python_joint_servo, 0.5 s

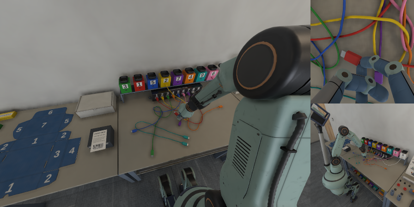R joints 16 14 126 -126 -20 -84, 426 -69 45, 33 14 -93, -89 -30 -36, 12, tips 0 28 102, 7 1 144, -6 2 144. Torso joints 146. Base. Camera 59 192 644, 64 -16 -75, -24 -97 0
arm.servo_j([0.278, 0.250, 2.198, -2.193, -0.343, -1.472])
arm.gripper.move(0.012)
arm.move_thumb(0.000, 0.028, 0.102)
arm.move_index(0.007, 0.001, 0.144)
arm.move_middle(-0.006, 0.002, 0.144)
torso.move(0.146)
base.move(0.000, 0.000, 0.000)

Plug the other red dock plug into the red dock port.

arm.servo_j([0.174, 0.215, 2.097, -2.434, -0.602, -1.509])
arm.gripper.move(0.008)
arm.move_index(-0.003, 0.001, 0.140)
arm.move_middle(0.005, 0.000, 0.138)
